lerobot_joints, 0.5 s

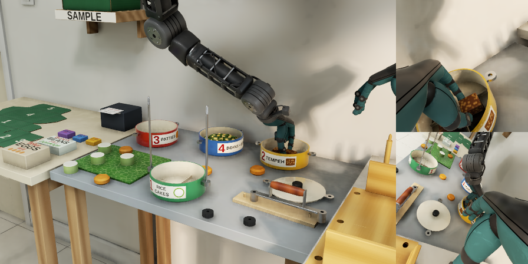R joints -4 76 -34 122 94 -48 -69, 299 -260 1001, 0 0 -100, 0 100 0, 96, tips 15 -12 123, 21 106 124, 4 106 125, -13 107 122. L joints 28 26 -93 89 -17 -63 110, 369 32 811, 8 -13 -99, -99 -12 -6, 12, tips 15 -28 125, 15 -67 125, 7 -44 73, -10 -40 65. Torso joints 566. Base. Camera -697 -626 1294, 68 66 -33, 70 -72 0
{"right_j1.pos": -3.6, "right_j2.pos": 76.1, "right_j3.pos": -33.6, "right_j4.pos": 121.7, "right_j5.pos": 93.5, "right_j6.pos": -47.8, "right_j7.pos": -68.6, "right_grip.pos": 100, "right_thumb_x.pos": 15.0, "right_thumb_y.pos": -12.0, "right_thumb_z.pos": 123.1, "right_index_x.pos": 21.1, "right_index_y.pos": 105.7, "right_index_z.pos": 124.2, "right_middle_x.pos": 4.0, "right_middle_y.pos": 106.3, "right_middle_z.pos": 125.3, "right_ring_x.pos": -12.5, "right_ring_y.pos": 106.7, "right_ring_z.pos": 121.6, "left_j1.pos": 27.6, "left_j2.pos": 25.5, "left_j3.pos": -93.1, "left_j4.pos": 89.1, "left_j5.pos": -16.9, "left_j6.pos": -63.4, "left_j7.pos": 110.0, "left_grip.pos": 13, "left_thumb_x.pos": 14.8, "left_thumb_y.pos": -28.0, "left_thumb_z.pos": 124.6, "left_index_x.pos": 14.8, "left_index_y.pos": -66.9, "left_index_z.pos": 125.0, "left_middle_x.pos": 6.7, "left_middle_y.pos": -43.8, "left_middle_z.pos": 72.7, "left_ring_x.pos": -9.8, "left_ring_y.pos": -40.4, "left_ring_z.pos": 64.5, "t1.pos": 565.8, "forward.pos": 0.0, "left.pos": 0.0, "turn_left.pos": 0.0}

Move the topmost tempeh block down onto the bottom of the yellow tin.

{"right_j1.pos": -3.7, "right_j2.pos": 76.3, "right_j3.pos": -33.6, "right_j4.pos": 121.8, "right_j5.pos": 93.5, "right_j6.pos": -47.6, "right_j7.pos": -68.6, "right_grip.pos": 100, "right_thumb_x.pos": 14.9, "right_thumb_y.pos": -12.0, "right_thumb_z.pos": 123.1, "right_index_x.pos": 21.1, "right_index_y.pos": 105.6, "right_index_z.pos": 124.3, "right_middle_x.pos": 3.9, "right_middle_y.pos": 106.3, "right_middle_z.pos": 125.3, "right_ring_x.pos": -12.6, "right_ring_y.pos": 106.7, "right_ring_z.pos": 121.6, "left_j1.pos": 31.1, "left_j2.pos": 26.1, "left_j3.pos": -89.7, "left_j4.pos": 91.0, "left_j5.pos": -13.0, "left_j6.pos": -67.2, "left_j7.pos": 108.2, "left_grip.pos": 0, "left_thumb_x.pos": 15.8, "left_thumb_y.pos": -34.9, "left_thumb_z.pos": 122.8, "left_index_x.pos": 15.9, "left_index_y.pos": -61.1, "left_index_z.pos": 124.3, "left_middle_x.pos": 6.7, "left_middle_y.pos": -43.8, "left_middle_z.pos": 69.7, "left_ring_x.pos": -9.8, "left_ring_y.pos": -40.4, "left_ring_z.pos": 61.6, "t1.pos": 565.8, "forward.pos": 0.1, "left.pos": -0.1, "turn_left.pos": 0.0}
